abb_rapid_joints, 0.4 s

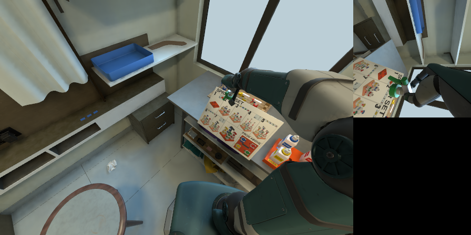R joints -3 -1 121 10 -51, 578 7 386, 40 -45 -80, 75 66 0, 2, tips 16 34 124, 17 57 126, 7 45 63. Torso joints 641. Base. Camera 14 187 825, 60 11 -79, 19 -98 0
MoveAbsJ [-2.7,-1.0,120.7,9.8,-51.5], vmax, fine, tool0;
g_MoveTo 2.2;
Set_thumb [16.0,33.6,124.1];
Set_index [16.6,56.9,125.9];
Set_middle [6.7,44.7,62.8];
Set_torso [640.8];
Set_base [0.0,0.0,0.0];

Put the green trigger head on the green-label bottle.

g_MoveTo 0.0;
Set_thumb [17.6,48.7,119.1];
Set_index [18.9,40.6,119.7];
Set_middle [6.7,44.8,62.7];
Set_base [-0.3,0.0,-13.3];
